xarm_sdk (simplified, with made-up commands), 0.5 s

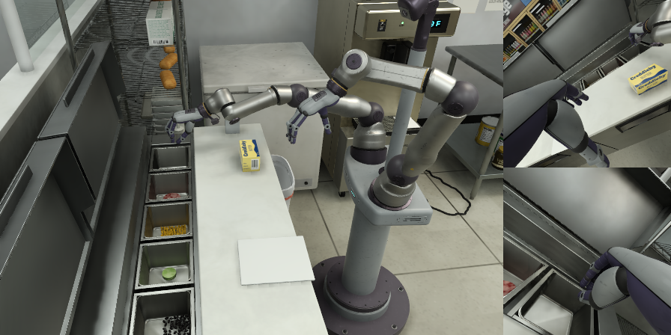R 846 -34 173, 40 5 -91, 91 11 41, 7, tips 17 39 137, 23 63 138, 5 63 138, -13 63 134. L 376 272 370, 0 0 -100, -98 -21 0, 106, tips 17 12 136, 28 -115 137, 5 -116 138, -18 -116 134. Camera 593 1391 1008, -3 -82 -56, -100 3 0
right.set_servo_cartesian([846.2, -33.8, 172.9, 156.0, -0.3, 97.0])
right.set_gripper_position(58)
right.move_thumb(16.6, 39.2, 137.3)
right.move_index(23.4, 62.7, 138.2)
right.move_middle(5.5, 63.0, 138.2)
right.move_ring(-12.9, 63.3, 133.9)
left.set_servo_cartesian([375.8, 272.3, 370.4, 180.0, 0.0, -77.9])
left.set_gripper_position(850)
left.move_thumb(16.6, 12.1, 135.8)
left.move_index(28.4, -114.9, 137.3)
left.move_middle(5.5, -115.6, 137.8)
left.move_ring(-17.6, -116.0, 133.8)

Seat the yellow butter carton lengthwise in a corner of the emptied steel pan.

right.set_servo_cartesian([757.5, -3.2, 219.4, 164.6, -0.6, 97.3])
right.set_gripper_position(565)
right.move_thumb(16.6, 5.1, 137.1)
right.move_index(27.0, 96.7, 138.5)
right.move_middle(5.5, 96.6, 138.2)
right.move_ring(-15.3, 94.5, 134.0)
left.set_servo_cartesian([375.5, 272.3, 370.4, 180.0, 0.0, -77.9])
